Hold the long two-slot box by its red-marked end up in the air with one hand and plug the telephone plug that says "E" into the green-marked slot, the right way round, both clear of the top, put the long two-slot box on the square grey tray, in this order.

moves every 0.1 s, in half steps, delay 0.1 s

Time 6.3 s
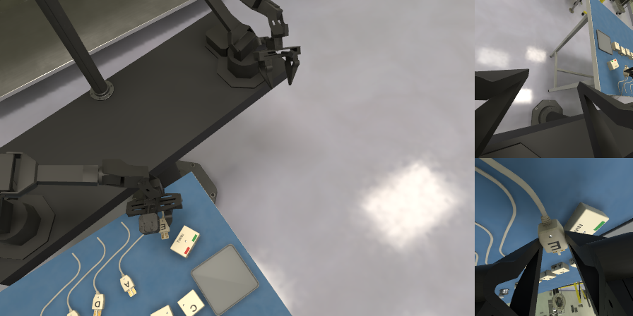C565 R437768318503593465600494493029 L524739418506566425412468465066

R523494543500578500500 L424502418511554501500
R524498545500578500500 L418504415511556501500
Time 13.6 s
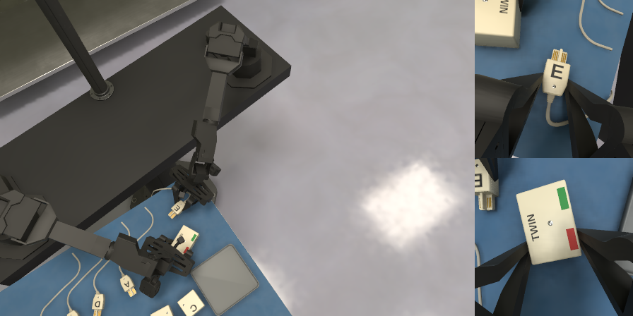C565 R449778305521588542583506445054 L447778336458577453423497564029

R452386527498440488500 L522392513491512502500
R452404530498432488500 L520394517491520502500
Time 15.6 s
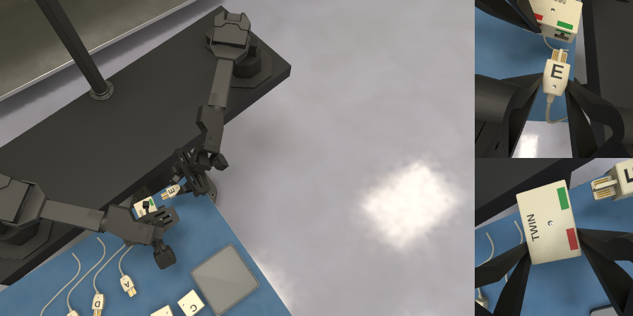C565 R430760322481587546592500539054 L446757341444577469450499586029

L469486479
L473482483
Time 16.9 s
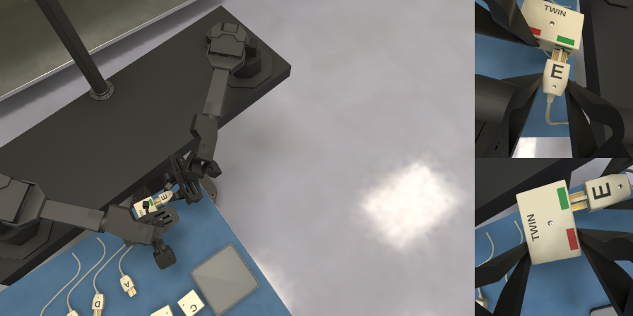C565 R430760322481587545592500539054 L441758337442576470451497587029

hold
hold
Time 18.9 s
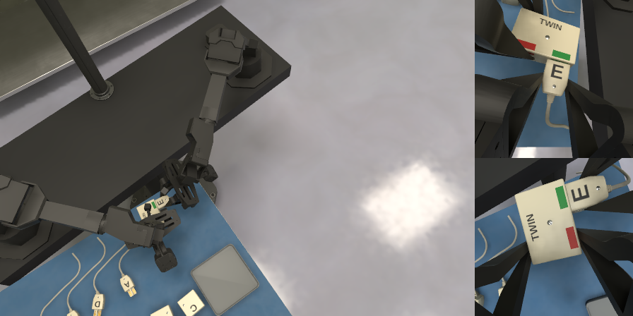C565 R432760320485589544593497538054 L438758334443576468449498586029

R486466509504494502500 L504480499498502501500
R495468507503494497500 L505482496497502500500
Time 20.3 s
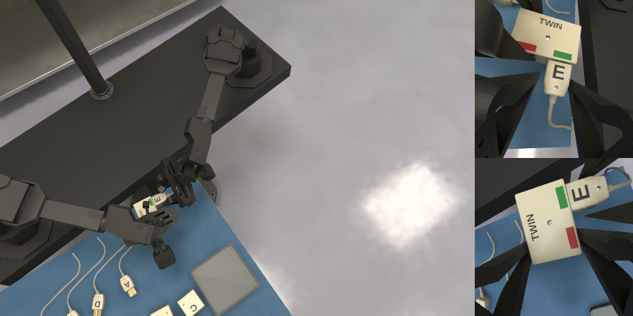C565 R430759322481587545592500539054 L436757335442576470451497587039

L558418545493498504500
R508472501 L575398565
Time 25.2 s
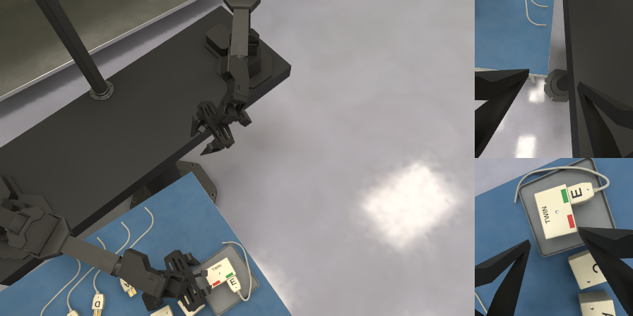C565 R465762282538589524542506409065 L463743371442575469451498587066

R438420516
R451438513
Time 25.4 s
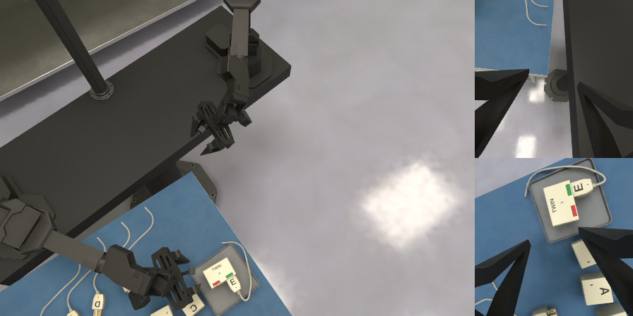C565 R460758283539589524542506409065 L463743371442575469451498587066

R471450509
R484456503
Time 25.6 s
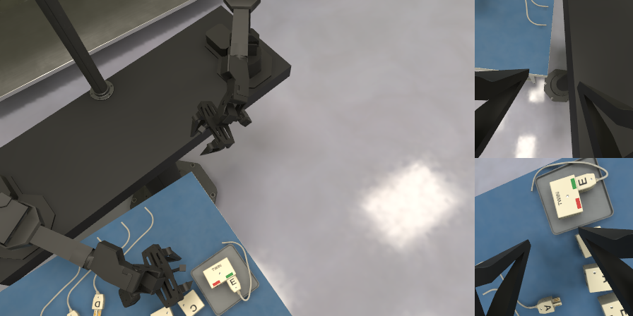C565 R455755285539589524542506409065 L463743371442575469451498587066

hold
R499460498
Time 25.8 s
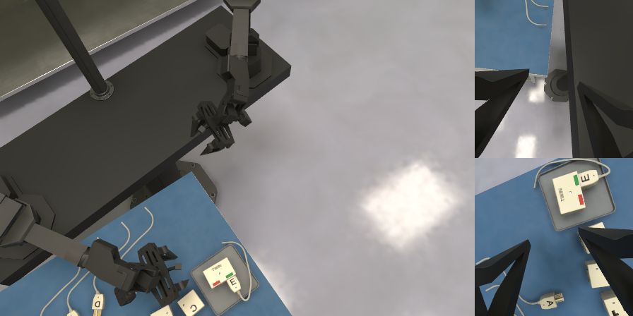C565 R454755285539589524542506409065 L463743371442575469451498587066

hold
hold
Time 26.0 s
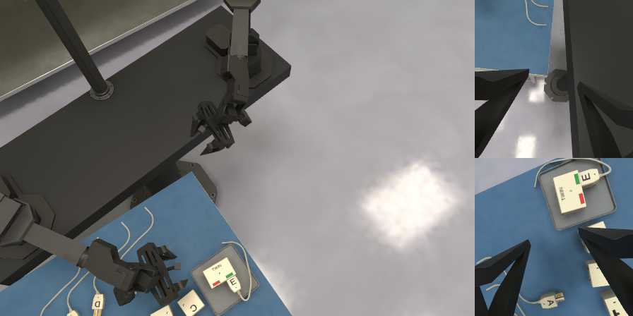C565 R454755285538589524542506409065 L463743371442575469451498587066

hold
hold
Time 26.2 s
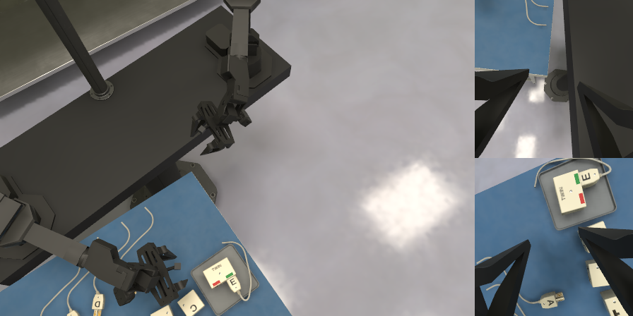C565 R454755285538589524542506409065 L463743371442575469451498587066

hold
hold
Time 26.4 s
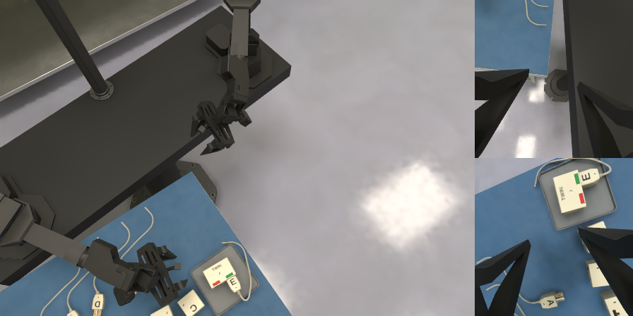C565 R454755285538589524542506409065 L463743371442575469451498587066

hold
hold
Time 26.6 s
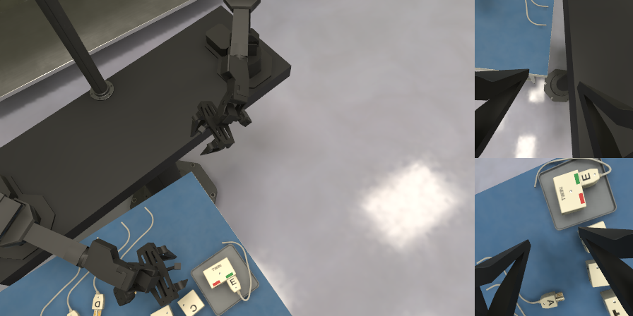C565 R454755285538589524542506409065 L463743371442575469451498587066

done
